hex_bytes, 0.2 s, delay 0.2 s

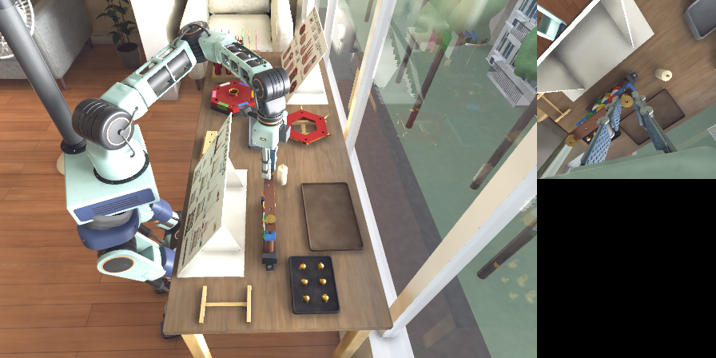R 15 714 664, 0 100 0, 37 0 93, 26. Base. Camera 921, 2 75 66, 100 -2 0

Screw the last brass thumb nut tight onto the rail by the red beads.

800800800801800848BCC800800800
